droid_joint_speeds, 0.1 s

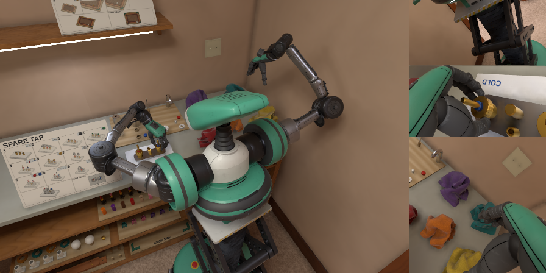R joints 51 108 11 112 113 -98 25, 331 -372 387, 0 0 -100, 100 0 0, 96, tips 15 -12 123, 21 106 124, 4 106 125, -13 107 122, -28 104 102. L joints 101 40 -90 85 127 -97 -98, 455 125 79, -1 0 -100, 84 55 0, 33, tips 14 -23 124, 24 -71 125, 6 -71 126, -10 -43 56, -22 -42 51. Torso joints 210. Base. Camera -436 380 920, 65 -39 -66, -51 -86 0

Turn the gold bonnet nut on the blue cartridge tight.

[-0.01, 0.01, 0.01, -0.02, 0.01, 0.00, -0.01, 0.00, 0.000, 0.000, 0.000, 0.000, 0.000, 0.000, 0.000, 0.000, 0.000, 0.000, 0.000, 0.000, 0.000, 0.000, 0.000, -0.03, 0.72, 0.07, 0.80, -0.24, 1.18, 1.65, 0.55, 0.003, 0.023, 0.000, 0.000, -0.022, 0.000, 0.000, -0.017, 0.000, 0.001, 0.013, 0.017, -0.004, 0.010, 0.010, -0.004, 0.000, 0.000, 0.00]
